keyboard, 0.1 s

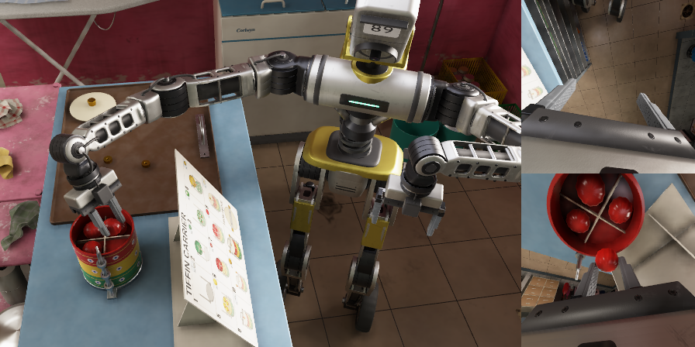R -312 980 759, 31 93 -22, 58 0 82, 38. L 338 924 732, 0 100 0, 97 0 -26, 110. Base. Camera 1189, 2 73 69, 100 -3 0

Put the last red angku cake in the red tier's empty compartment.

R> f17 x1
